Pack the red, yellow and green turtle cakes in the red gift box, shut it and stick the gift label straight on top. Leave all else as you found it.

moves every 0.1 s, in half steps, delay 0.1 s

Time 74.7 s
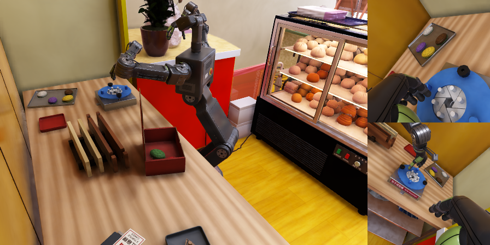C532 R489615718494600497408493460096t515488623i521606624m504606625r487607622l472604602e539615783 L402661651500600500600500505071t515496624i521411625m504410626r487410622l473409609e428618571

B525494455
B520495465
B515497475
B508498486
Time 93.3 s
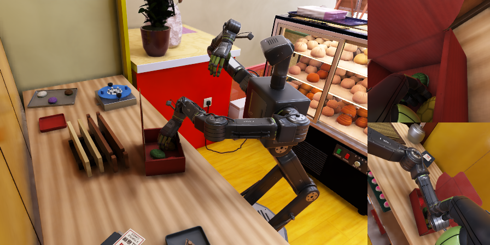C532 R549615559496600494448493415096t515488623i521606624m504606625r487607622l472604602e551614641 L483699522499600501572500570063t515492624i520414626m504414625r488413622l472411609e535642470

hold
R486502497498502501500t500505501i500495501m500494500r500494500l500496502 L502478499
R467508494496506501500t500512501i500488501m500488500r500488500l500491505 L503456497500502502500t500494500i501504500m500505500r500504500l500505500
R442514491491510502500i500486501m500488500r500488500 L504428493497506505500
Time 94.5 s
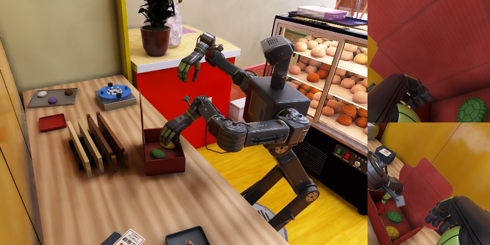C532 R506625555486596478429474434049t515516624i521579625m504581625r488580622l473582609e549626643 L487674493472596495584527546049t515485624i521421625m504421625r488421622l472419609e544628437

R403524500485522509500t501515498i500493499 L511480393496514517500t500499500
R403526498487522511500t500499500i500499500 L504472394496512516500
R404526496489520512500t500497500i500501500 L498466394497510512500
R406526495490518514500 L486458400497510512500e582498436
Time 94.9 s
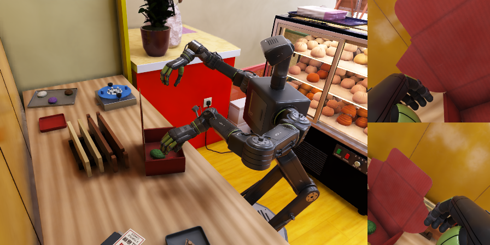C532 R484632555476593471422464449042t515521624i521576625m504579625r488579622l473582609e547630642 L488669470460591495585539536048t515485624i521422625m504422625r488421622l472419609e561628414

R407530493490518514500i500502500 L477454403497508512500e575498449
R405530492490518514500 L464448414497508512500e556498467
R405532490490518514500 L449446425497510512500e538496479
R406532488490518516500 L432446441496512516500e512496495
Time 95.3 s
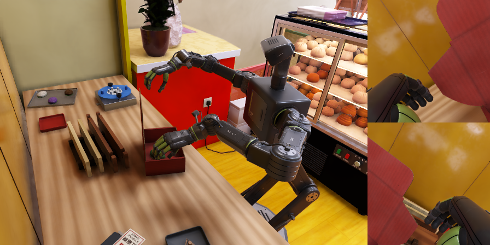C532 R463638554464588469420454463048t515516624i521578625m504579625r488579622l473582609e541634638 L481659450452588496583547529048t515485624i521422625m504422625r488421622l472419609e577628403

R408532487489518518500 L422448459497514518500
R414530482491520518500 L419454479499518520500
R425526477491522520500 L422462497500520523500
R454514472492518516500 L445478513501516521500
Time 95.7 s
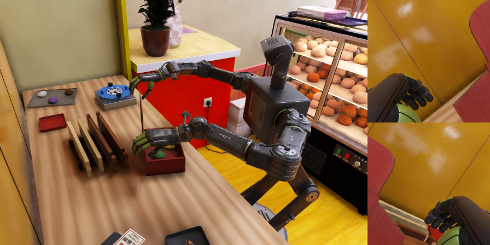C532 R442646551449581470422442477048t515516624i521578625m504579625r488579622l473582609e533640631 L463648442441581501579558519048t515485624i521422625m504422625r488421622l472419609e577628403

R478504472493514511500e479516470 L472490522500510515500
R496496483496508507500 L491496518500506508500
R504496493 L499496510501502504500
hold
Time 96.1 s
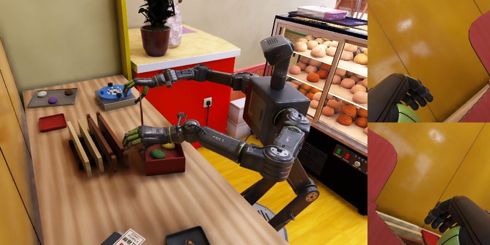C532 R437647546441576472424436486048t515516624i521578625m504579625r488579622l473582609e529644625 L457646445434575506575565513048t515485624i521422625m504422625r488421622l472419609e573630405

hold
L502498500
hold
hold
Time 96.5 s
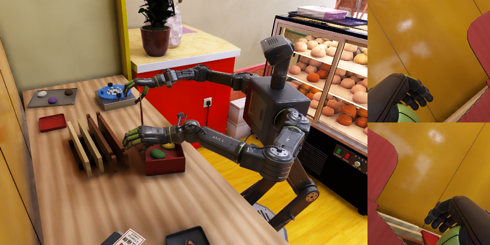C532 R437648546441576472424436486048t515516624i521578625m504579625r488579622l473582609e529644624 L457646445434575506575565514048t515485624i521422625m504422625r488421622l472419609e573630405

L503496503
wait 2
L502498500
hold
R503498495t500498500i500502500m500501500r500501500l500501500 L503498505t500502500i500498500m500498500r500499500l500499500
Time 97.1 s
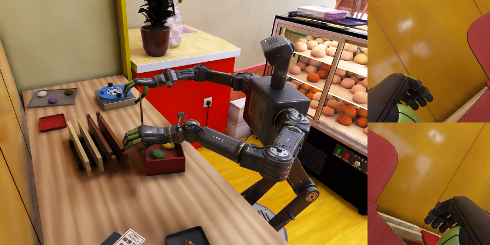C532 R437647546441576472424436486048t515516624i521578625m504579625r488579622l473582609e529644624 L457646445434575506575565514048t515485624i521422625m504422625r488421622l472419609e573630405

R510498486 L502500515
R515498481i500501500 L503500519
R516498486 L508498518
R520498487 L510496517
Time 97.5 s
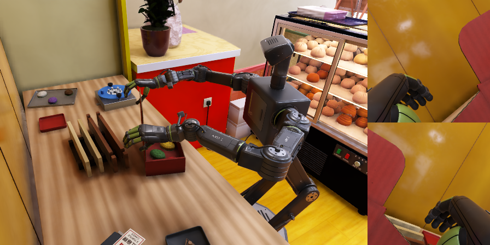C532 R439648543441576472424436486051t514514624i521580625m504580625r488580622l473582609e528645623 L457646448434575506575565514051t515486624i521420625m504420625r488420622l472418609e572631405

R522496487 L513498516
R522496485 L514498516e497494503
R525498484t506499501 L514498518t504500501
R520498487t508499501 L513498520t506501501
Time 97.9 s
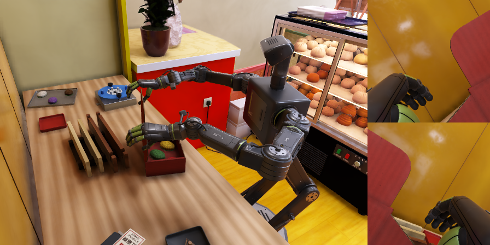C532 R442648542441576472424436486051t508514623i521580625m504580625r488580622l473582609e528645623 L459646451434575505575565514052t509486624i521420625m504420625r488420622l472418609e572630405

R511498488t511500501 L513498522t509500501
Rt512500501 L510500519t511500501
Rt512501501 L505500514t512499500
Rt511500501 Lt511500500
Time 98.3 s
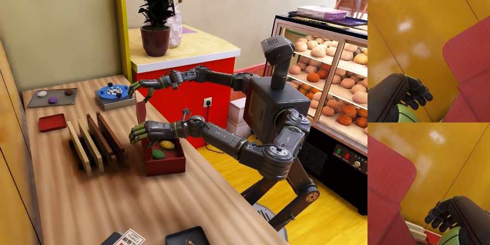C532 R444647541441576472425436485052t513513624i521580625m504580625r488580622l473582609e528645623 L462646453434575506575565513052t511487624i521420625m504420625r488420622l472418609e572630405

Lt510500500
hold
Lt506501500
Rt504499500 Lt504501500
